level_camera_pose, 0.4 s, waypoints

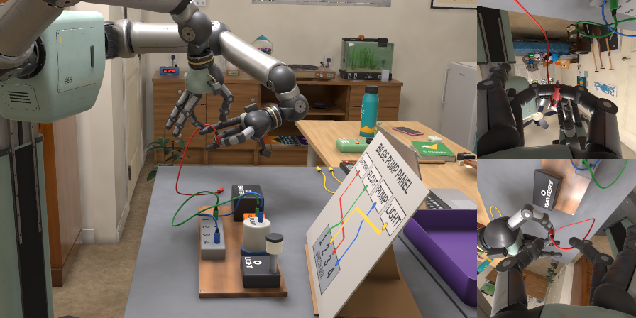R -57 291 1351, 16 95 28, -87 27 -41, 41, tips 0 -30 145, 23 102 129, 0 29 146, -23 103 129. L -42 355 1378, -84 33 -42, 40 -13 -91, 5, tips 0 13 128, 23 -78 145, 0 -10 130, -23 -78 145. Base. Camera 551, 1 28 96, 100 -3 0
R486573588516595528413527459041t500500500i500500500m500500500r500500500 L489589595416533458540487409005t500500500i500500500m500500500r500500500 B500500500

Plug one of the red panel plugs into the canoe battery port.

R486576589516595528413527459040 L488587591414529459538484409000t500483489m500528477
